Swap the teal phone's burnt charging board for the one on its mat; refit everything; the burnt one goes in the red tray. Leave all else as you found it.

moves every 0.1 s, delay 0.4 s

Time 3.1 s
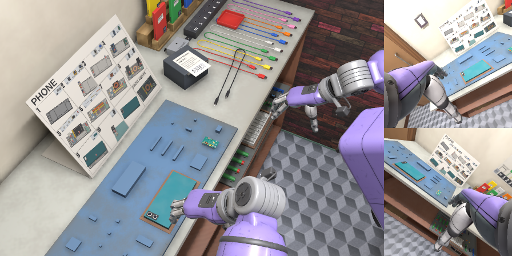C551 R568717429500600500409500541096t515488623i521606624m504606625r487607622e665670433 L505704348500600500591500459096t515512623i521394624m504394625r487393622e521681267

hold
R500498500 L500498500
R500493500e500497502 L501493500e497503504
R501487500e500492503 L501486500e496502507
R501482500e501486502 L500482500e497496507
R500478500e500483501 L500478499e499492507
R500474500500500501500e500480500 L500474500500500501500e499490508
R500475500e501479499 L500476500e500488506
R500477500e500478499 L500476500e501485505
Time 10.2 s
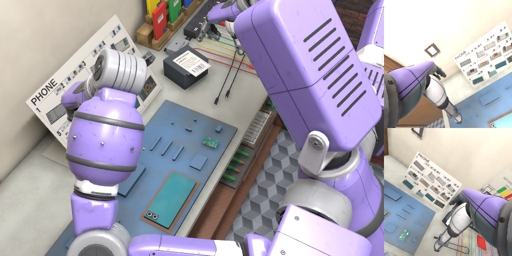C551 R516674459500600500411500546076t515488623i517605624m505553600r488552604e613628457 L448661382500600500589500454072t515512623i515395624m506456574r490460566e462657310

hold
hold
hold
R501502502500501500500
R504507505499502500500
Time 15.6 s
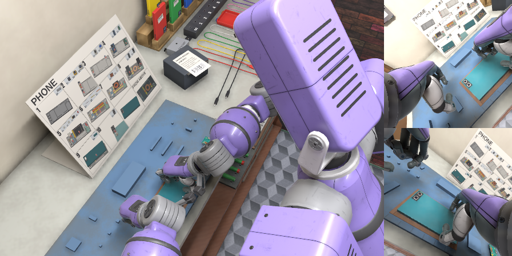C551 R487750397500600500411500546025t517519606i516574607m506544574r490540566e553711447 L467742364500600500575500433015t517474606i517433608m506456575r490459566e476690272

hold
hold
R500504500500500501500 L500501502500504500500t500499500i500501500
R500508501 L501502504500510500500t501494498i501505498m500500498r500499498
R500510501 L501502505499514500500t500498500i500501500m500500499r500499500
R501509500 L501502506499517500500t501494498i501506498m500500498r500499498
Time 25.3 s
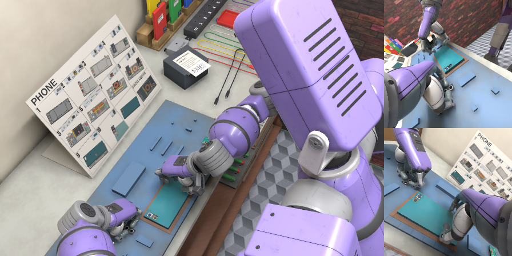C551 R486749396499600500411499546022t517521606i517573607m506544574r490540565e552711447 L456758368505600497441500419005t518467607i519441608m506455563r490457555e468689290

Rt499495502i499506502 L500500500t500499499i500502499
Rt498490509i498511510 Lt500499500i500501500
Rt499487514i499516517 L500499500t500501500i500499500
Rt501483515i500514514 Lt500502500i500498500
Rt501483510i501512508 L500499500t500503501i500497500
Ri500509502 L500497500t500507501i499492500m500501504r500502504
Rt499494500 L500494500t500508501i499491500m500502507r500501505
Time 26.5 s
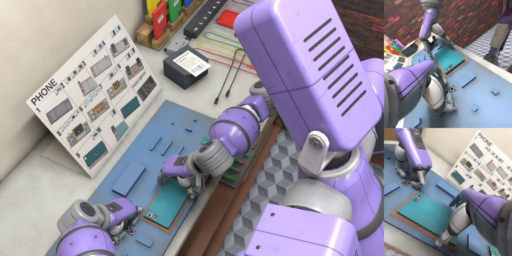C551 R486750396499600500411499546063t516494625i515600626m506544574r490540566e552711447 L456757368505600496442500419014t517474608i518433608m506456566r490458558e468689290

hold
Lm500500501
L500500500t501500500
Lt513494503i499491504m500500505r500500501
Lt536476500i500469509m498489532r500501516
Lt548457490i503443501m497446551r497475548
Lt538443475i508443490m498402530r493424548
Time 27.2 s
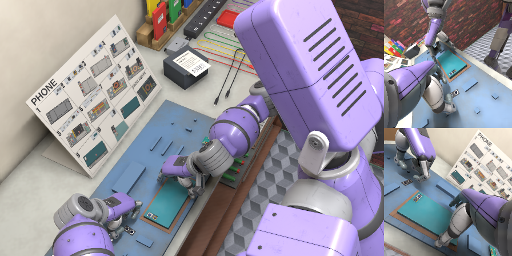C551 R486750396499600500411499546063t515493624i515600625m506544574r490540566e552711447 L456750368505600496442500419018t517476607i517430608m506456574r490460566e468686288

Lt509441466i508458481m500401496r493402519
Lt491457472i507484489r496421489
Lt490478484i504493493m501487491
Lt494495498i502502502m500509507r500490492
Lt496508511i502508508m500556521r501522513
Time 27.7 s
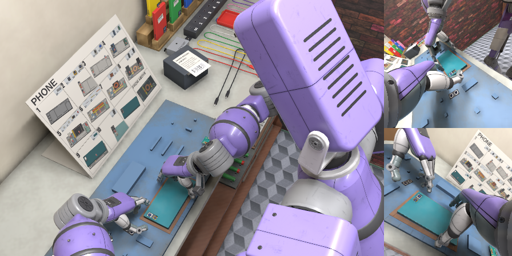C551 R486750396499600500411499546063t515493624i515600625m506544574r490540566e552711447 L456750368505600496442500419036t570429595i521370608m503386626r485416621e468686288

Lt489516518i502522517m501597494r504577512
Lt479521518i502526518m501594455r507601474
Lt477516511m499555441r506575441
Lt485510504i500511506
Lt492502499i500505502
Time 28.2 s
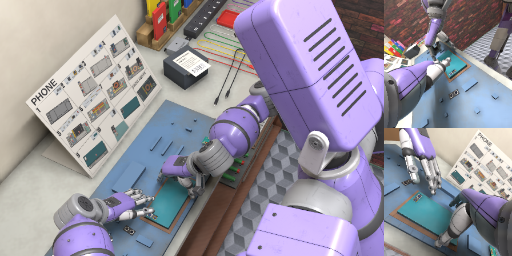C551 R486750396499600500411499546063t515493624i515600625m506544574r490540566e552711447 L456750368505600496442500419013t557401580i527364605m504383625r484372611e468686288

Lt498502500i500503501m500500494
L501499499r500500498
L504496497500497502500
L508494495500495503500
L513495492500493503500t500501500
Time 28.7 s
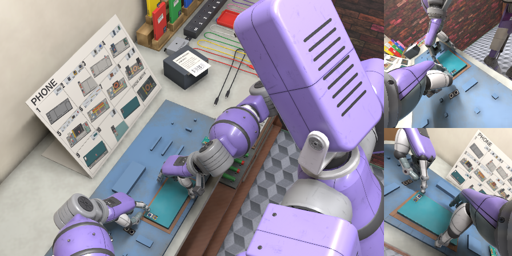C551 R486750396499600500411499546063t515493624i515600625m506544574r490540566e552711447 L456750368505600496442500419000t533420594i529389621m505460568r490462560e468686288

L514497491500491504500e506491478
R498499496497500502500 L512499493500493503500e505492483
R496499492493500504500 L507500497501496502500
R494499489490500505500
R492499486488500506500 L501501499
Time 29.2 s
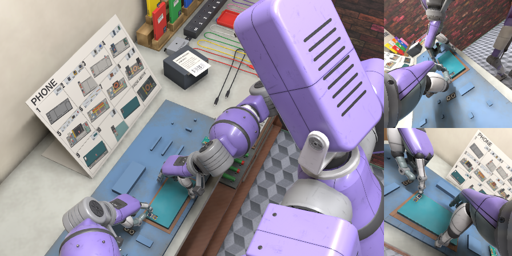C551 R486750396499600500411499546063t515493624i515600625m506544574r490540566e552711447 L460748365501600496449497414000t533422595i529390621m505460565r490462558e469684282

R492500484487500507500
R492500484486500507500
R492499485486500507500
R493499485487500506500
R493500486488500506500e507505499
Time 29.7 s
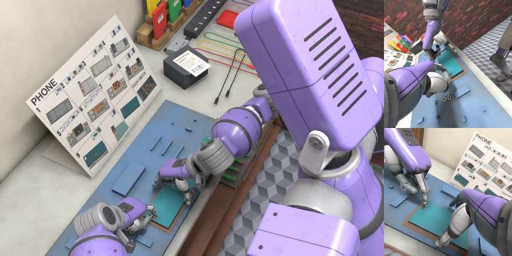C551 R484749391492599486412499547063t515493624i515600625m506544574r490540566e555713446 L462748364498600497454497411000t533422594i529390621m505460565r490462558e471682277

R494500488490500505500
R496500492493500504500
R498500496495500503500
R499500498
hold
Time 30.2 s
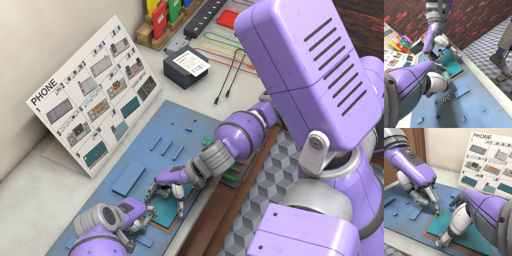C551 R479748382480591462412500547063t515493624i515600625m506544574r490540566e560717445 L462748363498600497454497411000t533422594i529390621m505460565r490462558e471682277

hold
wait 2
R499506498 L500505500
R498511495 L500510500
R497512493 L501510500
R497510494 L500506500
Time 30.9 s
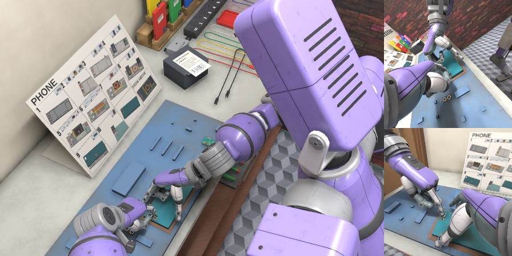C551 R477748379477586455411500547063t515493624i515600625m506544574r490540566e561718445 L462748364498600497454497411000t533422594i529390621m505460565r490462558e471682277

R498508496 L500503500
R499506498
R499503498 L500501500
hold
hold
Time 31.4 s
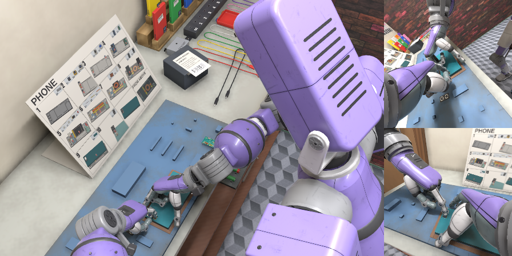C551 R476753377477586455411500546063t515493624i515600625m506544574r490540566e561720442 L462752363498600497454497411000t533422594i529390621m505460565r490462558e471684277

R500501500
hold
hold
Rt499504500i500502499 L501500500
Rt499509500 L502501500
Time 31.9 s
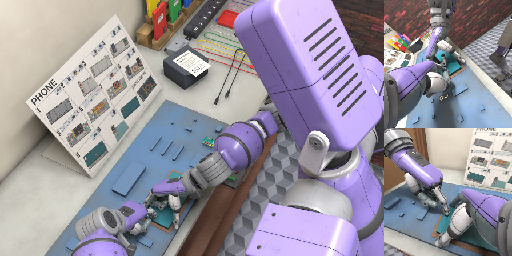C551 R476754376477586456412500547063t515493624i515600625m506544574r490540566e561721441 L462752363498600497454497411000t533422594i529390621m505460565r490462558e471684277

R500499500500500499500t500510499 L501502500
Rt500505501i500497501 L500503500
R500500500499500499500t500503502i500495502m500500497r500500498 L500504500
R500500500t500506501i500490501r500500497 L500505500
R500500500500500499500t500508500i500489501m500500497 L500507500499500500500
R500500500500500499500t500509500i500490501m500500497r500500497 L500508500
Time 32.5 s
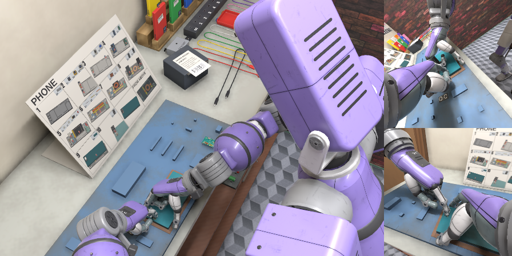C551 R476754376477587456412500547057t515500624i515599626m506544574r490540566e561721441 L463752363498600497454497411000t533422594i529390621m505460565r490462558e471684277

Rt500508500i500491501m500500497r500500497 L501509500
R500501501500500500500t501510500i501488501m500500497 L501509500
Rt501511500i501487501m500500497r500500497 L501509500i498501501
R500501500500500501500t500512500m500500497 L501509500
Rt500512500i500487501m500500497r500501497
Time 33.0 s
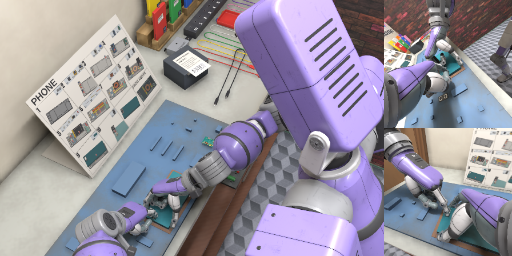C551 R476754376478587455412502547049t515505625i515594626m506544571r490540563e560721441 L463753364499600499454499411000t533422594i530390621m505460565r490462558e471685277

R500501500m500500497
hold
Rm500501498r499501499
hold
Li497501500
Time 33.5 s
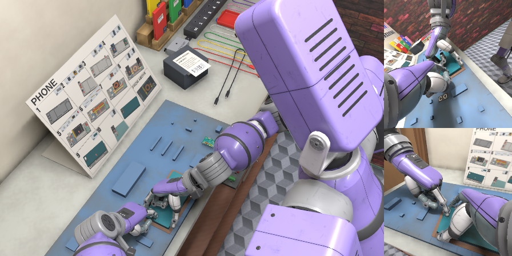C551 R476754376477586455412501547048t515505625i516593626m506544566r490541558e561721441 L463753364501600501454501411000t533422594i530390621m505460565r490462558e472685277

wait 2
L501506500
L501503501
L500500501i498502501
L499499501
L499499501
L499500500i499501501
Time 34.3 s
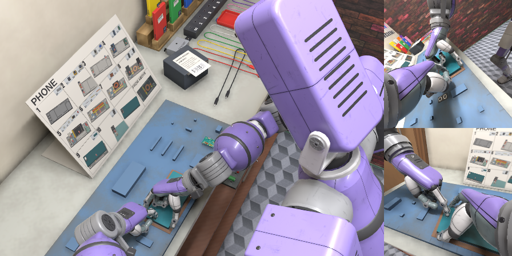C551 R476754376477586455412501547049t516505625i516593626m506545563r489542556e561721441 L463753364501600500454501411000t533422594i529390621m505460565r490462558e472685277

L499502500
L499505500i500500501
L500507500
L500508500i500499500
L501509500i499503500
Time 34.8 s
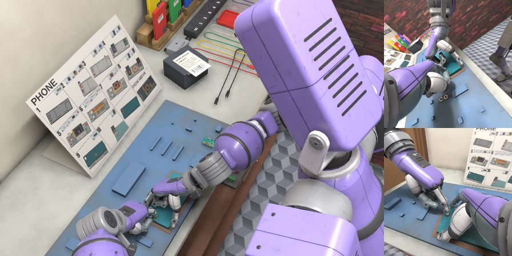C551 R476754376477586455412501547049t516505625i516593626m506545563r489542556e561721441 L463752364499600498454497411000t533422594i527390622m505460565r490462558e471685278

L501510500
Li499502500
Li499500500
hold
hold
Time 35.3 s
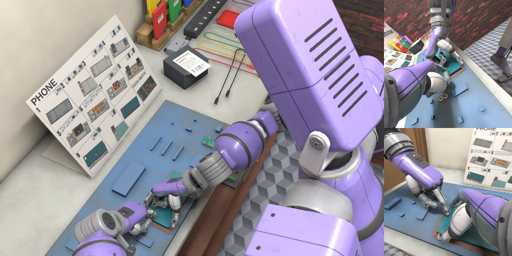C551 R476754376477586455412501547049t516505625i516593626m506545563r489542556e561721441 L462753364500600500454500411000t533422594i529390622m505460565r490462558e471685277

L501509500
Li499501501
hold
L501506500
L502503500
L501501500i499501500
L500499499
L500500499
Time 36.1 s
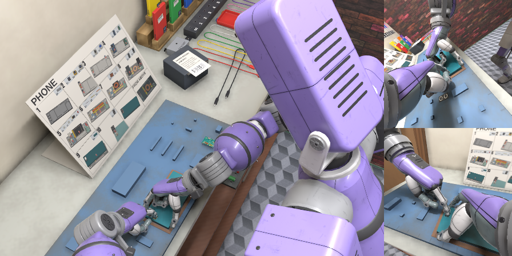C551 R476754376477586455412501547049t516505625i516593626m506545563r489542556e561721441 L462753364501600501454501411000t533422594i529390621m505460565r490462558e472686277

L500501499i500501500
L500502499
L500504499
L500506499i501502501
L500508499i501503501
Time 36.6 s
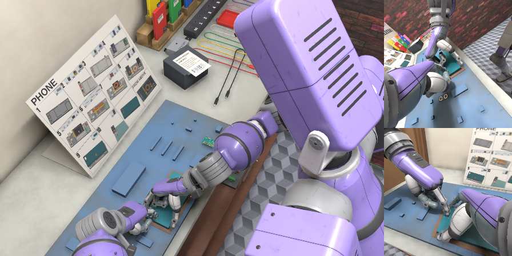C551 R476754376477586455412501547049t516505625i516593626m506545563r489542556e561721441 L463753364499600498454498411000t533422594i528390621m505460565r490462558e471685277

L500509500
L501509500i500504502e498499503
Li500504502
L501509499i500504502
hold
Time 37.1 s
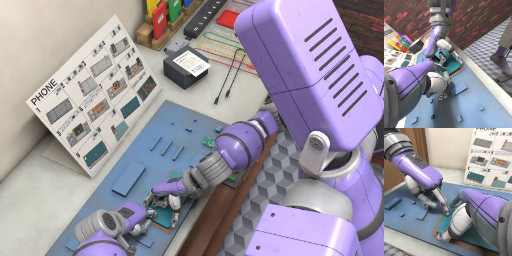C551 R476754376477586455412501547049t516505625i516593626m506545563r489542556e561721441 L462753363499600499454499411000t533422594i529388620m505460565r490462558e472685277

Li499505502
hold
hold
Rt502525498i501474499m500500501 Li499506502
Rt503542492i502457494r500500501
Rt504548489i504451491r500501500
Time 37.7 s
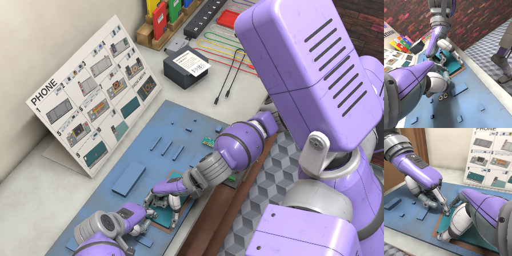C551 R476754376477586455412501547049t516505625i516593626m506545564r489542556e561721441 L462753364500600501454501411000t533422594i529389621m505460565r490462558e471685277

Ri504450491
R500500500t504548488m500500499 Li498506502
R499499499t502548488i502450490
R498497499r500500499
R498497499
R498497500 Li499507503
R499496500
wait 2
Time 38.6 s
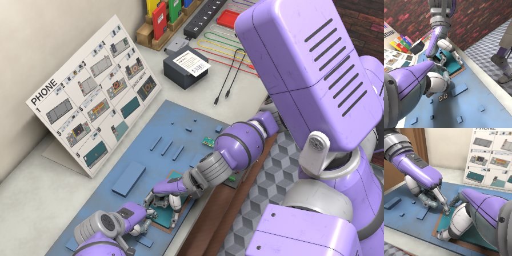C551 R476754376477587455412501547048t516507625i517594626m506545563r489543556e561721441 L462753364501600501454501411000t533422594i529389621m505460565r490462558e471685277

R499496501
Li498507502
hold
hold
R499495501
Rt506547489 Li498508503
hold
R500495501
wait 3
R500495501
R500494501501500501500
Rt505548488
R500497501
Rt502520491e499498503
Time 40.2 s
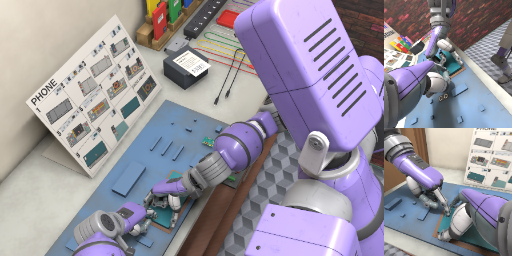C551 R476754375477586455412501547048t514506625i514594626m506545563r489543555e560721440 L462753364501600501454501411000t533422594i529390621m505460565r490462558e471685277

Rt501502496i502484494 Li497509503
Rt497463501i498524496m500499511r501497511
Rt498475506i499513501m500499510r501497509
Rt499493504i500496498m500499506r500499505 Li496510503
Rt499484500i499511497m500500504r500500503
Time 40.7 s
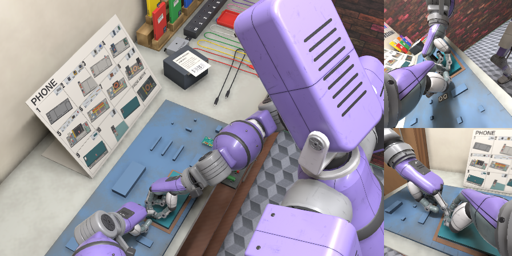C551 R475752375475586456412499547000t518544618i517562624m506545563r489543555e559720441 L463753364501600501454501411000t533422594i530389621m505460565r490462558e471685277

Rt499492499i499508499m500500502r500500502
R499501500500500500500t499502500i500498499m500500499r500499500 L499501500500500500500
R499500500t501523496i502477494m500500497r500500497
Rt502527495i503473492m500500497 L499501500i499505502
Ri502483494m500500497r500500497
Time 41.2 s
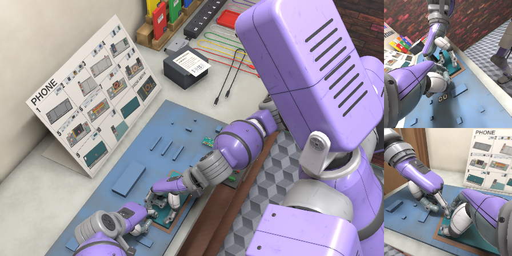C551 R476752375476586456412499547024t517520622i516575622m506543573r490540564e560720441 L463753364501600501454501411000t533422594i529389621m505460565r490462558e471685277

Rt501507498i502490497m500500497r500500497 Li499503501
Rt500499501i501494498m500500497
Rt498496502i501496499m500500498r500500497 Li498503500
Rt499491504i500501502r500500499 Li497501500
Rt498475507i499517507m500500503r500500503 Li497500500
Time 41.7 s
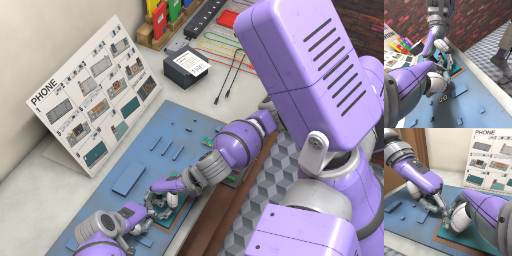C551 R475752376476586456412499547000t518540618i517562619m506543570r490540562e559720441 L463753364501600501453502412000t533422594i529395623m505460565r490462558e472685277

Rt498464505i498532506m500500506r500499506 Li498499500
Rt499464502i499529504m500500506
Rt498470498i499521499m500500504r500500504 Li500499500
Rt499484498i500522497r500501502 Li500498500
Rt499495499i500525495 Li500498499
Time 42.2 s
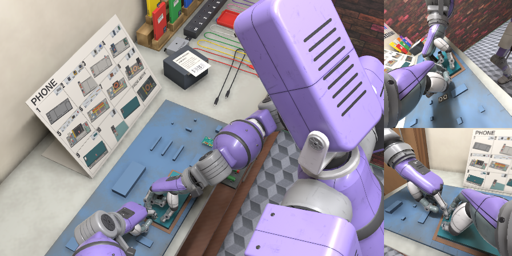C551 R475751375476586455412499547017t517525624i516573624m506543569r490540561e559720441 L463753364501600501453501412000t533422594i527394622m505460565r490462558e471685277

Rt500501500i500527494 Li501498499
Ri500530493
R496503503i501531492
R498502501i500507498 Li501498499
R502499502i500491503
